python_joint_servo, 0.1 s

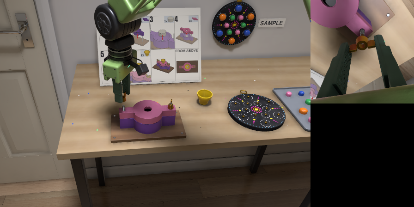R joints -11 31 105 0 44 -19, 797 146 127, 0 -1 -100, -51 86 -1, 37. Torso joints 569. Base. Camera 216 464 605, 63 -48 -60, -59 -81 3
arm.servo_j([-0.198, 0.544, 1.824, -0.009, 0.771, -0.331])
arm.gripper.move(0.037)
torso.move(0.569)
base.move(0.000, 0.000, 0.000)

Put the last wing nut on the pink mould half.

arm.servo_j([-0.198, 0.548, 1.823, -0.007, 0.777, -0.333])
arm.gripper.move(0.000)
